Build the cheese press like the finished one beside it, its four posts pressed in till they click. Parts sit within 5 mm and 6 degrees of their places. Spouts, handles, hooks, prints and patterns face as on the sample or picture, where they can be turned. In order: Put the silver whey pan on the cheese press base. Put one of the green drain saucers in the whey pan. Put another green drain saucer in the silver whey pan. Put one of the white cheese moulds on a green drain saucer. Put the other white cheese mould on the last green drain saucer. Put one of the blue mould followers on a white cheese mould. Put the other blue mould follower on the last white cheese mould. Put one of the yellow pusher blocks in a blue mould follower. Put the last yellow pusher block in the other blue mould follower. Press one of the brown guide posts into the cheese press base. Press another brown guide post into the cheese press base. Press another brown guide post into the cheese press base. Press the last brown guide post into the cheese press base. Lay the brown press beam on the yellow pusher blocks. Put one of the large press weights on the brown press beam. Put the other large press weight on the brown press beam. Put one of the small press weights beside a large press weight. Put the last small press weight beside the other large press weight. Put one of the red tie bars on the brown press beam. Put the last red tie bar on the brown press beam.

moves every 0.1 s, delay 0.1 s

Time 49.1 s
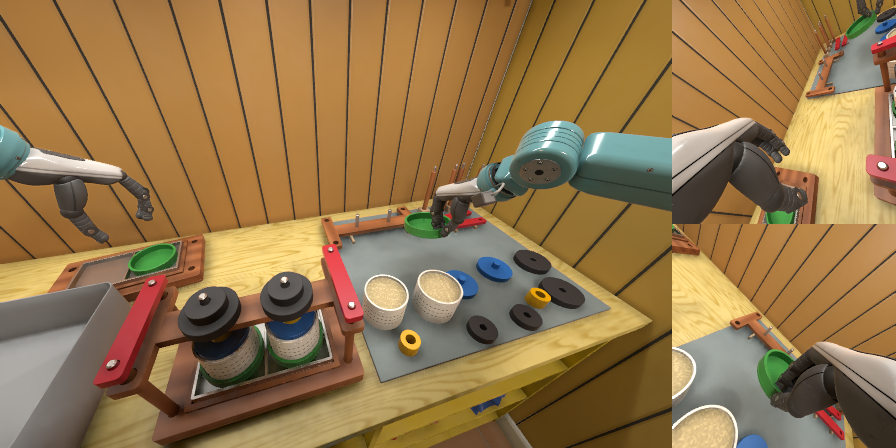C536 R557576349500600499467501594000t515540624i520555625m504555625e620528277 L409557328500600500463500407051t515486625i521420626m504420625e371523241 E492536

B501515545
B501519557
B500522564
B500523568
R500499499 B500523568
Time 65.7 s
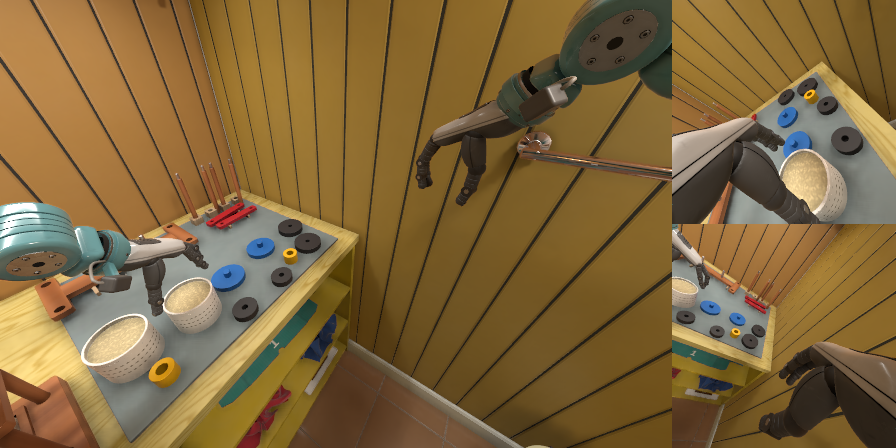C536 R544545337500600500446500584056t515511625i521582625m504582625e615516277 L422593325500600500478500402096t515513623i521397625m504394626e371531245 E492536

L499521500t500497501i500502501m500502500
L499518500t500495501i500504500m500505499
L500514500
L500508500t500495501i499500500m500505500
Lt499495500i500498500m500506500
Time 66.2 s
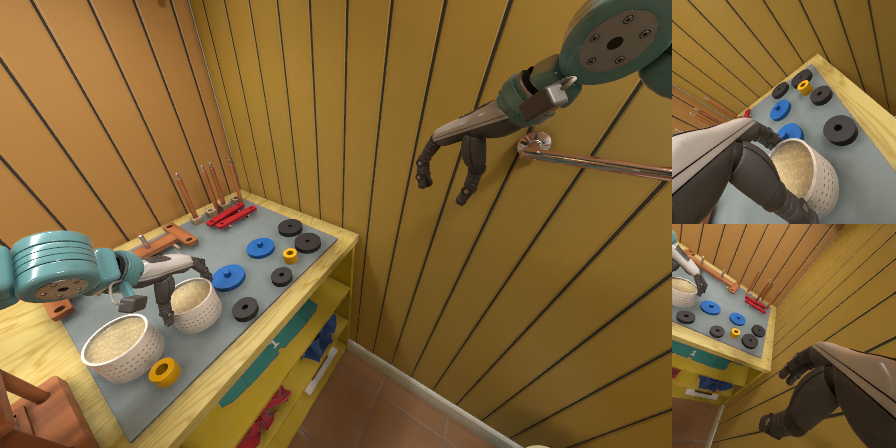C536 R544545337500600500446500584056t515511625i521582625m504582625e615516277 L421603325500600500478500403093t516508624i521400625m504399625e371535247 E492536

Lt499499500m500506500
Lm500501500
Lt500491502i500506501m500502500
Lt500482502i499510502m500504500
Lt501477502i499512502m500506500
Lm500507500
hold
Lt500481502i500511502
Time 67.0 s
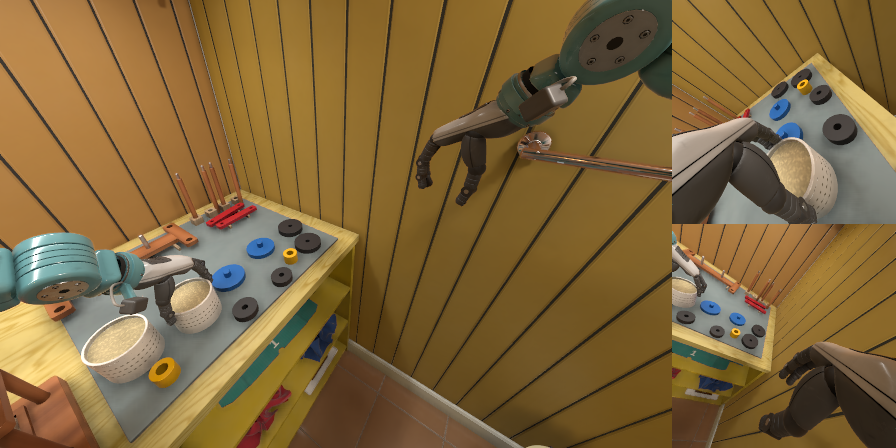C536 R544545337500600500446500584056t515511625i521582625m504582625e615516277 L421603325500600500478500403087t516504624i521401626m503402625e371535247 E492536

hold
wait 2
L500496500
L500490500
L500482500e499492496
L499476500e499489495
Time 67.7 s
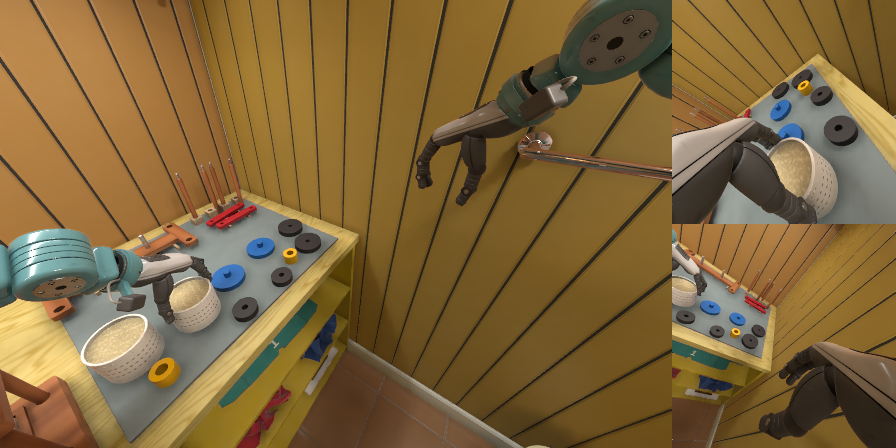C536 R544545337501600500446501584056t515511625i521582625m504582625e615516277 L421600324500600500478500403087t515504625i521401626m503402625e371535246 E492536

L496465500e500487492
L492452500
L490445500500501500500
L490444500
L489445500500501500500
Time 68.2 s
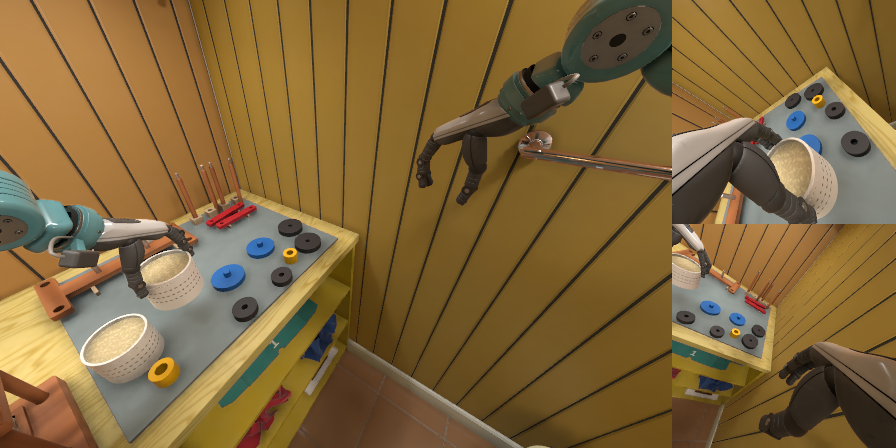C536 R544544337500600500446500584056t515511625i521582625m504582625e615516277 L418578324500600500477500403087t515504625i521401626m504402625e370528242 E492536

L488445500500501500500e502484493
L484447500500502501500e503484495
L478450501500502501500e502489496
L469458501500503500500e501494497
L463468501500504500500e500496495
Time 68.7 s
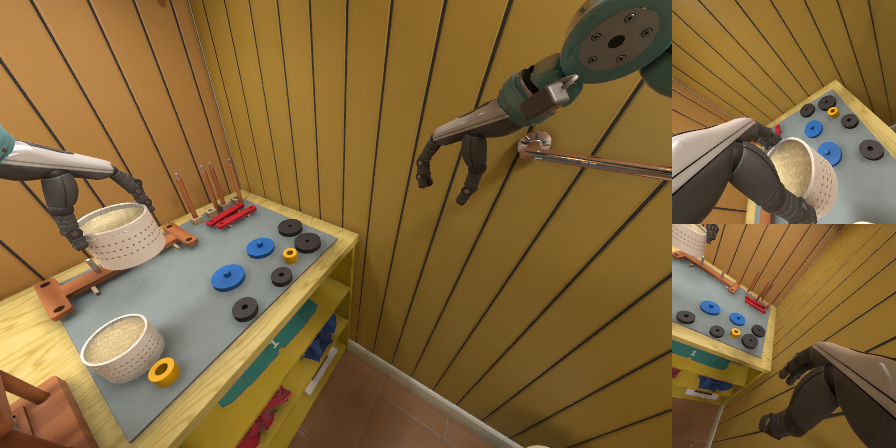C536 R544545337500600500446500584056t515511625i521582625m504582625e615516277 L408551325499600500474500403087t515504625i522401626m504402625e371522239 E492536

L466481500500503500500
L474492500500502500500
L486497500
L495499500
hold
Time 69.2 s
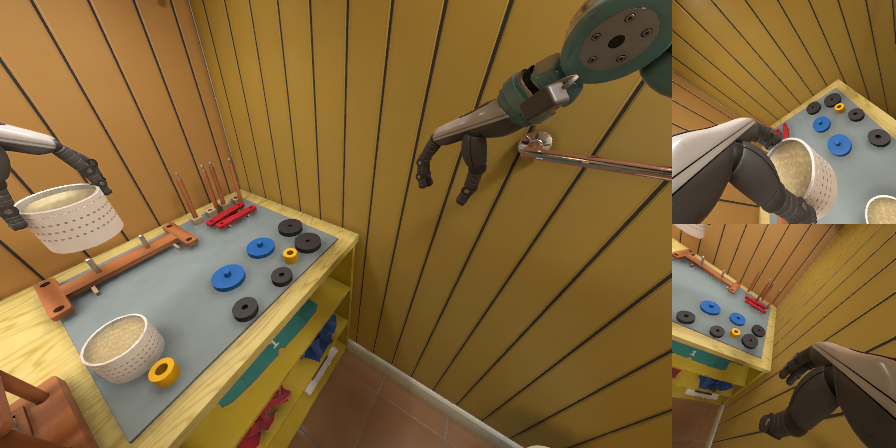C536 R544545337500600500446501584056t515511625i521582625m504582625e615516277 L395545325500600500470500405087t515504625i522401626m503402625e371522237 E492536

hold
hold
B500501501
B497508510
B492521526
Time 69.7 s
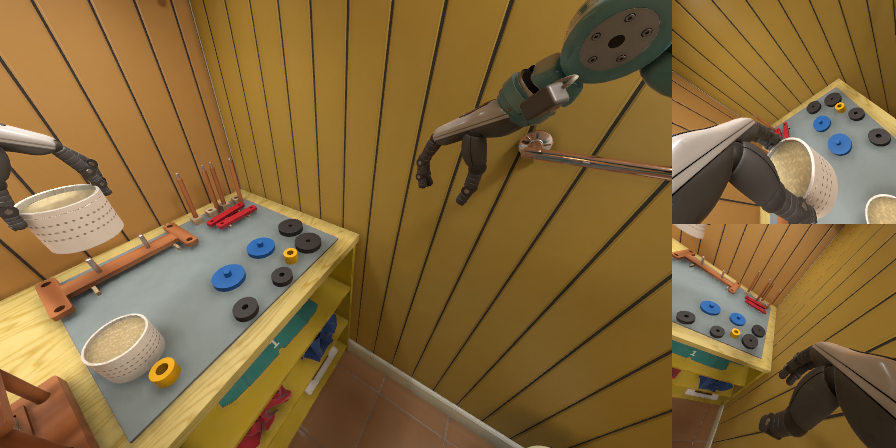C536 R544545337500600500446500584056t515511625i521582625m504582625e615516277 L395545325500600500470500405087t515504625i522401626m504402625e370522238 E492536

Li499511502m501508501 B486535543
L494499497501500500500 B481546555
L497499498 B478551562
B479550561
B482544555
